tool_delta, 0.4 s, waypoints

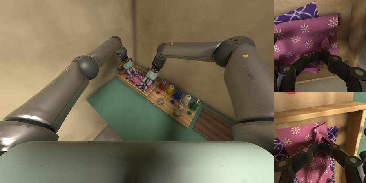R 88 596 469, -25 96 -10, -65 -24 -72, 0, tips 0 -10 144, 23 77 145, 0 5 145, -23 77 145. L -65 595 628, 18 96 23, -55 -10 83, 0, tips 0 10 143, 23 -78 145, 0 -5 145, -23 -78 145. Base. Head 0 56. Camera 1459, 0 83 56, 100 0 0

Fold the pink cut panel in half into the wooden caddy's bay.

R500500498500500500501t500513494i500500500m500482490r500501500 L500502499500500500501t500489495i500500500m500519490r500499499 B500500500
